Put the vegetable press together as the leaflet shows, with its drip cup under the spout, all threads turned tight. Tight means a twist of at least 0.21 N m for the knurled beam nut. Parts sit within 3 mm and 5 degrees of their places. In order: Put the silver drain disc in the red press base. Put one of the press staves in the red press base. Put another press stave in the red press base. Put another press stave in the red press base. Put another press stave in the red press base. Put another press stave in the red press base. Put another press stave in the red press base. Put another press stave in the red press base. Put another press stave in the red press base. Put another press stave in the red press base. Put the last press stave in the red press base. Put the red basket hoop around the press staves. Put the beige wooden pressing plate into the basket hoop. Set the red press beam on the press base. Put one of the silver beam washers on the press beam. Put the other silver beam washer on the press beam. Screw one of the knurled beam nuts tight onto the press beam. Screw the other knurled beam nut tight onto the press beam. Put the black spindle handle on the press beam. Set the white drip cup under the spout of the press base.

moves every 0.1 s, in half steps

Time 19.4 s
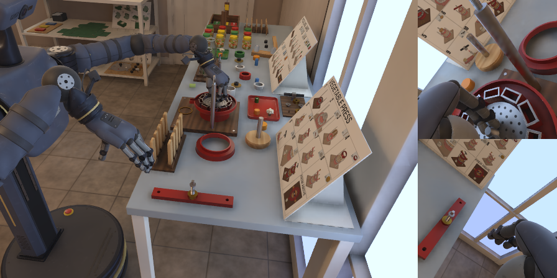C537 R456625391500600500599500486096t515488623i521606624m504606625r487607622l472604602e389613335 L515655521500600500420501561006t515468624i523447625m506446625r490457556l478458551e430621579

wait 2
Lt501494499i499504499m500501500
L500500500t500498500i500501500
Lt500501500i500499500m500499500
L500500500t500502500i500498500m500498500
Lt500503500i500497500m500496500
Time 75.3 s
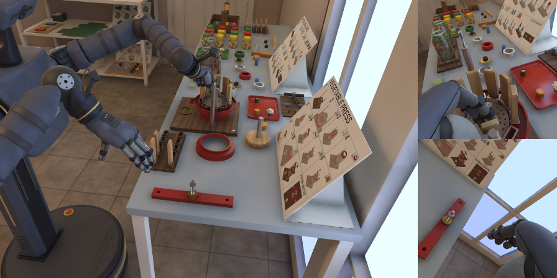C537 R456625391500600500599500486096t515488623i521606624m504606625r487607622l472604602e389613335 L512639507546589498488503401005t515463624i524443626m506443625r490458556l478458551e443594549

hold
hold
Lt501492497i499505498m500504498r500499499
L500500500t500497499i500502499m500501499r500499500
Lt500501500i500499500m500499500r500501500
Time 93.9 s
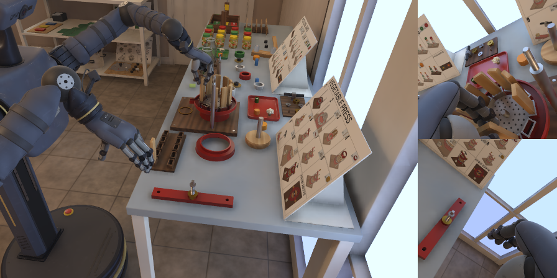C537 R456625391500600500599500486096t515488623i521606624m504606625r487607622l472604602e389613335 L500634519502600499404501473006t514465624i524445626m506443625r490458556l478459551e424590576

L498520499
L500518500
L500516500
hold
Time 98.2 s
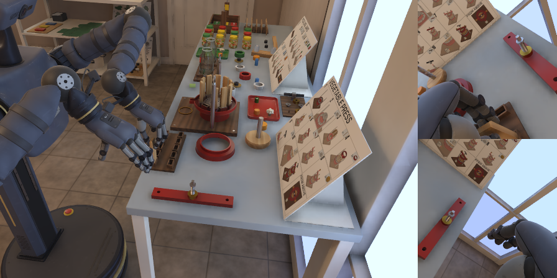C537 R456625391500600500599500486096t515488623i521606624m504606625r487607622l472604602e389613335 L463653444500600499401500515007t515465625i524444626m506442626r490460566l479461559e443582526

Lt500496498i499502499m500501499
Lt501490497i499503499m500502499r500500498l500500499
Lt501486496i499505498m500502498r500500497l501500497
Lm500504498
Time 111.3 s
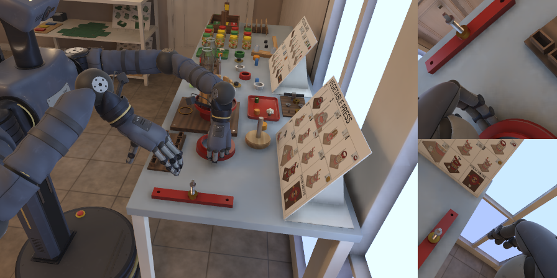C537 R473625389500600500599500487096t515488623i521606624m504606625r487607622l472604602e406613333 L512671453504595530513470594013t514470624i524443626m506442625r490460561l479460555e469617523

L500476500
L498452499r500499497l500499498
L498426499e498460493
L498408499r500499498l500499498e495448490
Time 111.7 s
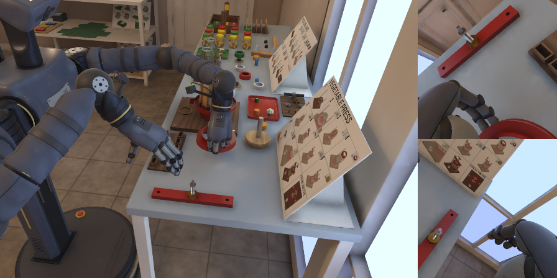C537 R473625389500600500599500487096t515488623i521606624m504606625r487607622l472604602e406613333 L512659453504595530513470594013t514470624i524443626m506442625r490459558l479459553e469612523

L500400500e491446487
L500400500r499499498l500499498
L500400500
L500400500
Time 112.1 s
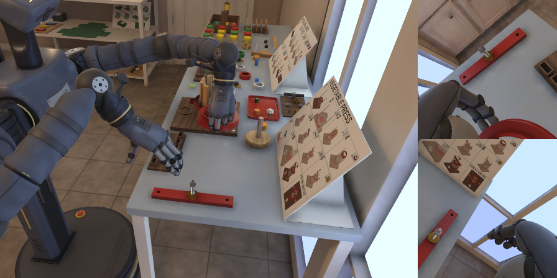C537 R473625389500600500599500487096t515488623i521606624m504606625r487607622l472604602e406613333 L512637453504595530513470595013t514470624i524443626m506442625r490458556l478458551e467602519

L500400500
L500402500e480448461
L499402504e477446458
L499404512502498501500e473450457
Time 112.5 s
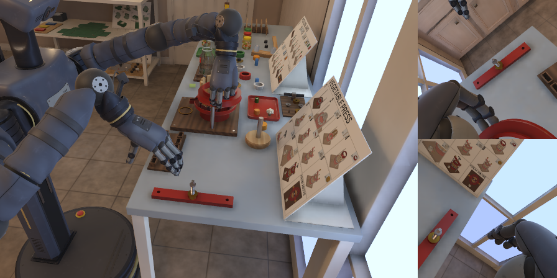C537 R473625389500600500599500487096t515488623i521606624m504606625r487607622l472604602e406613333 L512615454504595530512470595013t514470624i524443626m506442625r490458556l478458551e463591511

L504414537502492501500
L508430565501488498500
L513458598501482498500
L515486621502478501500
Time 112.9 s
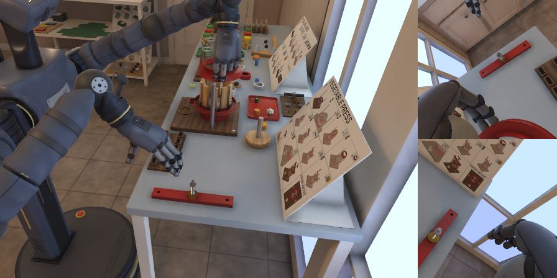C537 R473625389500600500599500487096t515488623i521606624m504606625r487607622l472604602e406613333 L514603470501595530502470595013t514470624i524443626m506442625r490458556l478458551e460584515

L517500628502476501500e496506607
L516506623500476500500e491504602
L513512614500478500500e488510590
L511522603502480501500e485518579
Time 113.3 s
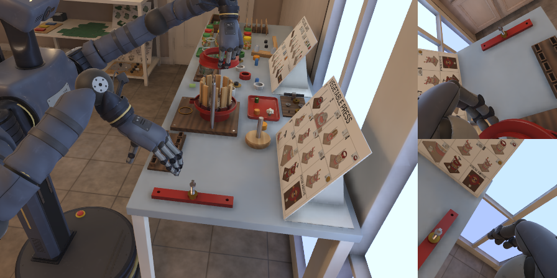C537 R473625389500600500599500487096t515488623i521606624m504606625r487607622l472604602e406613333 L517605496496595530485470594013t514470624i524443626m506442625r490458556l478458551e459586538

L509540578502484501500
L506556550500490500500
L503568524
L500570506
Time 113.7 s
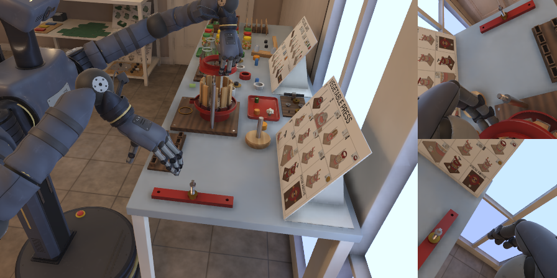C537 R473625389500600500599500487096t515488623i521606624m504606625r487607622l472604602e406613333 L518618506494595530479470593013t514470624i524443626m506442625r490458556l478458551e457593551

L498562499502500501500
L498550499e499520516
L500528500e497508510
L500508500
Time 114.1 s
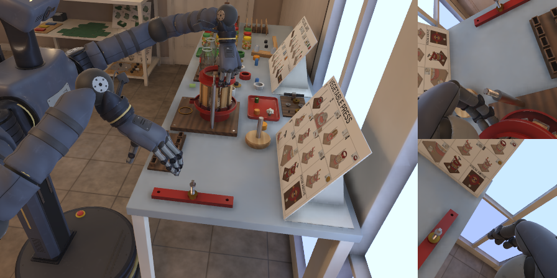C537 R473625389500600500599500487096t515488623i521606624m504606625r487607622l472604602e406613333 L518627506493595530479469593013t514470624i524443626m506442625r490458556l478458551e457598555

hold
hold
hold
hold
L499502498499500502500
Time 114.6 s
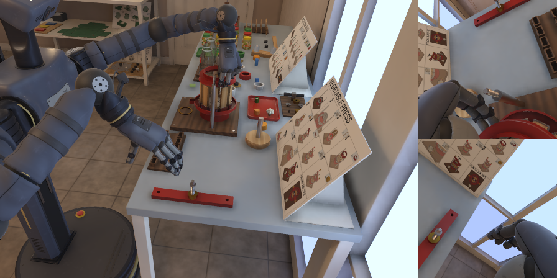C537 R473625389500600500599500487096t515488623i521606624m504606625r487607622l472604602e406613333 L518627506493595530479469593013t514470624i524443626m506442625r490458556l478458551e457598555

L497506495499500504500
L497510497
L499510498
L498510499
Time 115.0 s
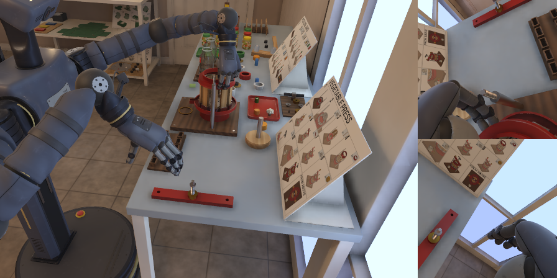C537 R473625389500600500599500487096t515488623i521606624m504606625r487607622l472604602e406613333 L518629505492595529480470593013t514470624i524443626m506442625r490458556l478458551e457599555

L498510499
L500512500
L500512500
L499510502
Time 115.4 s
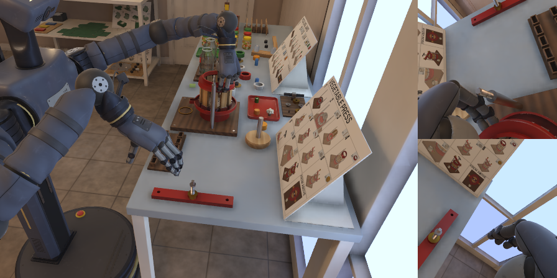C537 R473625389500600500599500487096t515488623i521606624m504606625r487607622l472604602e406613333 L517632505492595529480470593013t514470624i524443626m506442625r490458556l478458551e457600556

L498508501
L498506499
hold
hold
Lt501493498i499504499m500503499
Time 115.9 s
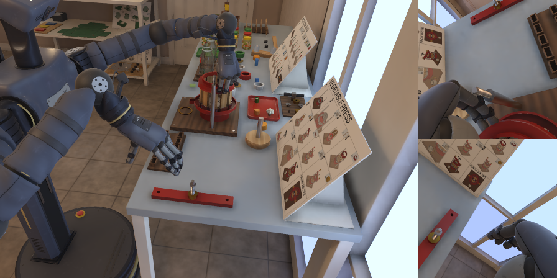C537 R473625389500600500599500487096t515488623i521606624m504606625r487607622l472604602e406613333 L517633505492595529480470593014t514471624i523443626m506442625r490458556l478458551e457601557

Lt500499500i500501500m500501500
L500498500t500501500i500498500m500498500
Lt500502500i500497500m500497500
Lt500503500i500496500m500496500
L498496501t500507500i500490500m500491500r500501502l500501501
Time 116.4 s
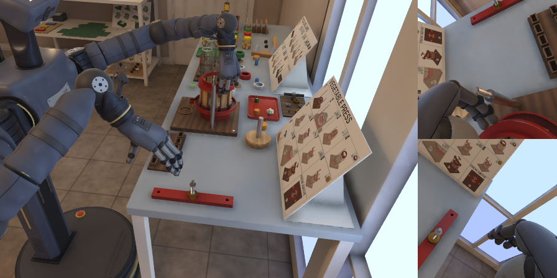C537 R473625389500600500599500487096t515488623i521606624m504606625r487607622l472604602e406613333 L517633505492595530480469593021t514474625i524439626m506438625r490458556l478458551e457601557

L498478499t501505500r500501506l501503503
L506462495498496499500t501499500i500496500m500496500r500501505l500501504
L536460477490480497500t501498500i500498500m500498501l500501503
L567470455485464494500r500500502l500499504e518482445
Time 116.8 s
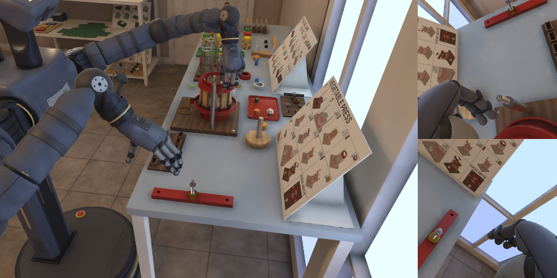C537 R472625389500600500599500487096t515488623i521606624m504606625r487607622l472604602e406613333 L522626502490597524470474592029t515476625i524432626m506432626r490459561l478460555e458599553

L586488442482454491500m501499500r500500502l501501504e523486436
L592504435481450488500r500500502l501501504
L589526438481450486500r500500502
L583548443484452485500r500500502
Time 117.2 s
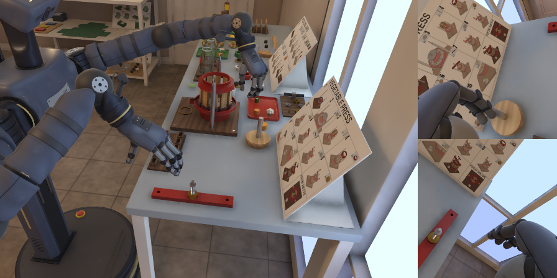C537 R473625389500600500599500487096t515488623i521606624m504606625r487607622l472604602e406613333 L542629488492599507437490577030t515476625i524431626m507431625r490460564l479461559e463598539

L575560449487456486500r500500502
L563564454489464486500
L538560469495478490500
L516550488497490495500
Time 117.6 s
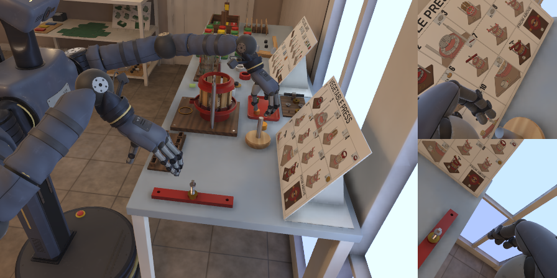C537 R473626389500600500599500487096t515488623i521606624m504606625r487607622l472604602e406613333 L553642479499600500421499561030t515476625i524431626m507431625r490460566l479461560e466605532

L504528499
L499510502
hold
hold
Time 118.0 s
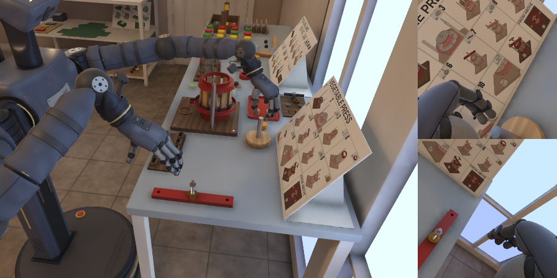C537 R473625389500600500599500487096t515488623i521606624m504606625r487607622l472604602e406613333 L553644480499600500421500561030t515476625i524431626m507431625r490460566l479461560e467607533

L500514500501500498500e498498508
L500528500
L502532501
L502530501t500495500i500506500m500504500
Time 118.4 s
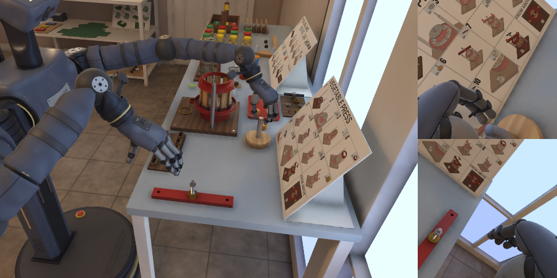C537 R473625389500600500599500487096t515488623i521606624m504606625r487607622l472604602e406613333 L554650480500600500421500561030t515476625i524431626m507431625r490460566l479461560e467609534

L500518500t500494500m500505500
L498506499t500494500i500507500m500505500
Lt500495500i500507500m500505500
Lt500495500i500507500m500505500
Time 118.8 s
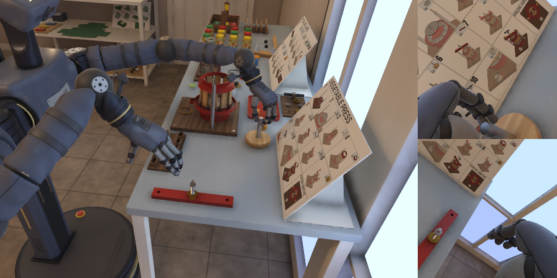C537 R473625389500600500599500487096t515488623i521606624m504606625r487607622l472604602e406613333 L553651480500600500421500561015t515469625i524440626m507438625r490460566l479461560e467610535

Lt500497500i500507500m500505500
Lt500500499i500504500m500505500
Lt500496499i500504499m500501500
Lt500491498i499505498m499502499r500500499l500500499
Lt501486496i499506497m499504497r500500497l501500497
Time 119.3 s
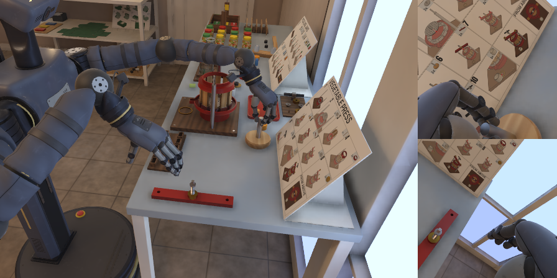C537 R473625389500600500599500487096t515488623i521606624m504606625r487607622l472604602e406613333 L553651479500600500421500561011t515468625i524444626m506441626r490460565l479461559e467610535

hold
Li498506498m500505498r500500497l501499497
Lt501488497r500500497l501499497
Li498507498
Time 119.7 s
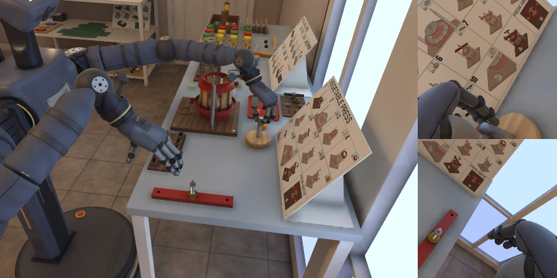C537 R473625389500600500599500487096t515488623i521606624m504606625r487607622l472604602e406613333 L553651479500600500421500561010t515467624i524444626m506441625r490460561l479460555e467610535

L500496500r500500497l500500498
L500480500
L500458500r500499497l500500498
L495432503
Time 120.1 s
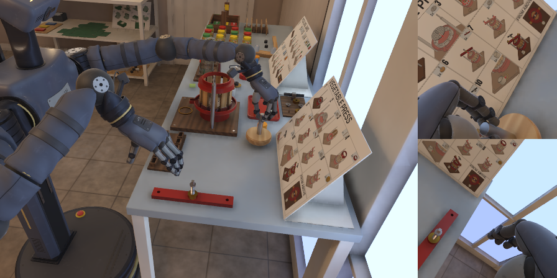C537 R473626389500600500599500487096t515488623i521606624m504606625r487607622l472604602e406613333 L554646480500600500421500561010t515467625i524444626m506440626r490459558l479460553e467608534

L490414507
L482404518m500506497r500499499l500499499
L474404526e482450520
L464406537e477450535
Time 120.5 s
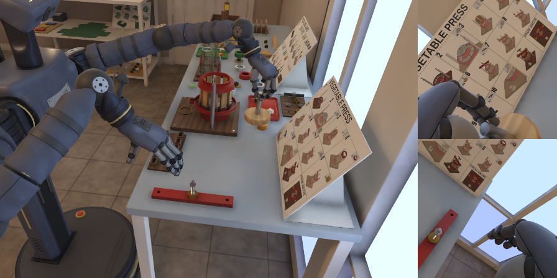C537 R473626389500600500599500487096t515488623i521606624m504606625r487607622l472604602e406613333 L549625484501600500421500561010t515467625i524444626m507440625r490458557l478459552e464599536

L456406545t502488497r499499499l500499499e474456545
L451408552e469460549
L448412556e467462549
L443424560e465470554
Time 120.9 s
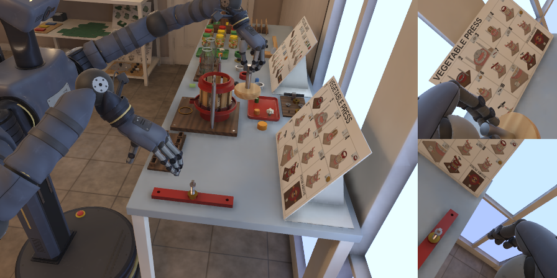C537 R473625389500600500599500487096t515488623i521606624m504606625r487607622l472604602e406613333 L538606496501600500420501561010t515467625i524444626m507441625r490458556l478458551e458590547

L437434567e461478564
L431456573e455490576
L427476579e448504585
L426496581e446516584
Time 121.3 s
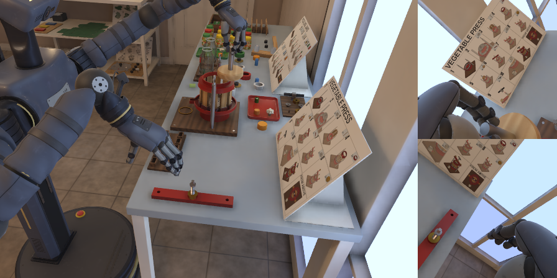C537 R473625389500600500599500487096t515488623i521606624m504606625r487607622l472604602e406613333 L523598512501600500420501561010t515467625i524444626m507441625r490458556l478458551e448588563

L433508574e448524577
L454520549e461524555
L476524524
L491518508
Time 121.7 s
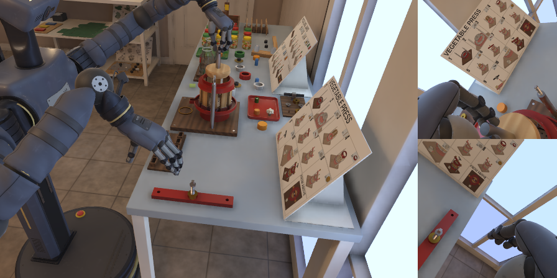C537 R473625389500600500599500487096t515488623i521606624m504606625r487607622l472604602e406613333 L514603522501600500421501561010t515467625i524444626m507441625r490458556l478458551e439593576

hold
hold
hold
L499506498501500502500
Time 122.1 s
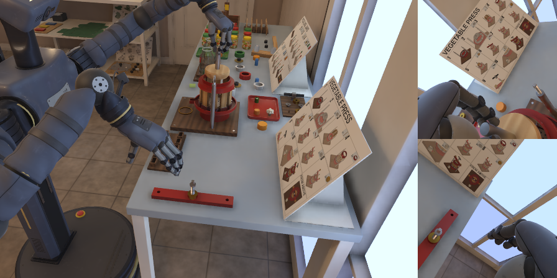C537 R473625389500600500599500487096t515488623i521606624m504606625r487607622l472604602e406613333 L514603521500600500421500561010t515467625i524444626m507441625r490458556l478458551e439593577

L499514498501500504500
L499518498
L498520499
L498530501
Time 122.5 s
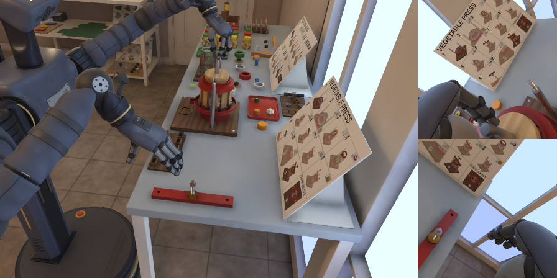C537 R473625389500600500599500487096t515488623i521606624m504606625r487607622l472604602e406613333 L514608521498600500421498561010t515467625i524444626m507441625r490458556l478458551e439595577

L499542502
L500552500t503488496r500499500
L501558498
L500560500
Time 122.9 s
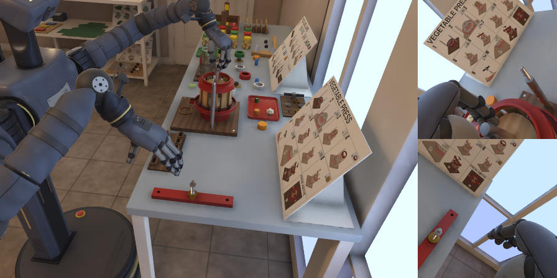C537 R473625389500600500599500487096t515488623i521606624m504606625r487607622l472604602e406613333 L514621521498600500421498561010t516467625i524444626m507441625r490457556l478458551e438600580

L498558499e490518514
L498552501
L498542499
L500532500
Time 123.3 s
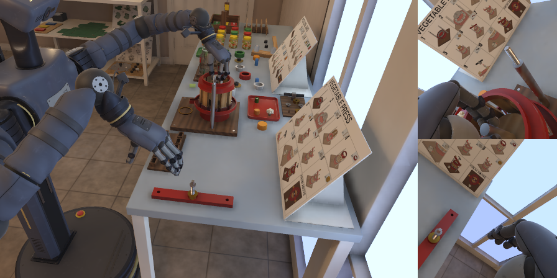C537 R473625389500600500599500487096t515488623i521606624m504606625r487607622l472604602e406613333 L514632521498600500421498561009t517467625i524445626m507440625r490457556l478458551e436604583

L500518500
L498508499
L498502499t499489497i499504499
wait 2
Lt499494499i500502499m500503499
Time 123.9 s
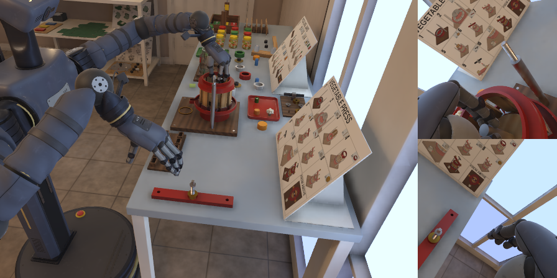C537 R473625389500600500599500487096t515488623i521606624m504606625r487607622l472604602e406613333 L514633521498600500421499561008t517466625i524446626m507440625r490457556l478458551e436605583

L498498499t501500500i500500499m500501500
Lt500501500i500498500m500499500
Lt500503499i500497500m500497499
L500498500501500498500t500504499i500496500m500496499
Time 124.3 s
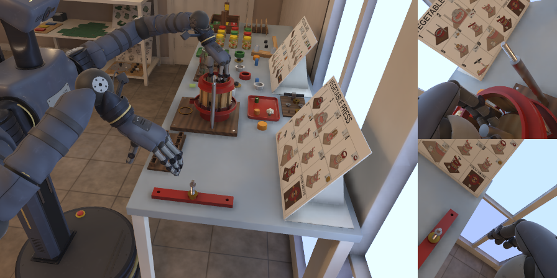C537 R473625389500600500599500487096t515488623i521606624m504606625r487607622l472604602e406613333 L514633521498600500421498561013t517468624i524444625m507438625r490457556l478458551e436605583

L500494500t500506500i500489500m500493500r500501502l500501501
L499478502t499504500m500496500r500500504l501503503
L503460497500502500500t498503500i500492500r500501504l501502505
L515448469500508500500t498509500i500489500m500492500
